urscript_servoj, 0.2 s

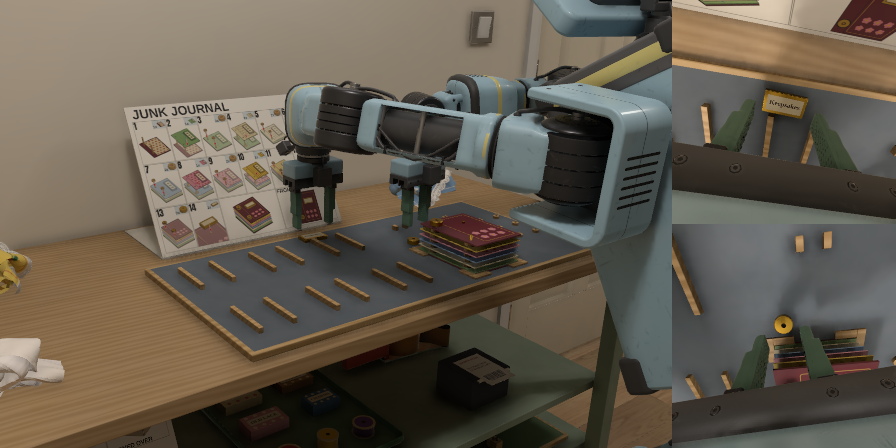R joints 122 -6 -97 67 94 -84 -114, 521 92 69, 0 0 -100, 11 -99 0, 36. L joints 123 26 -105 58 -80 81 -153, 655 244 54, -2 0 -100, -6 -100 0, 62. Torso joints 368. Base. Camera -486 1040 514, 76 -57 -32, -59 -81 3
servoj([2.1240, -0.0993, -1.6915, 1.1663, 1.6481, -1.4714, -1.9948]) # right
rq_move(172) # right
servoj([2.1487, 0.4529, -1.8314, 1.0041, -1.3913, 1.4218, -2.6708]) # left
rq_move(110) # left
set_torso([0.368])
set_base([0.000, 0.000, 0.0000])

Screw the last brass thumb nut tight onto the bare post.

servoj([2.0794, -0.1024, -1.7219, 1.1514, 1.6274, -1.4238, -2.0133]) # right
servoj([2.1456, 0.4519, -1.8319, 1.0027, -1.3915, 1.4204, -2.6712]) # left
set_torso([0.369])
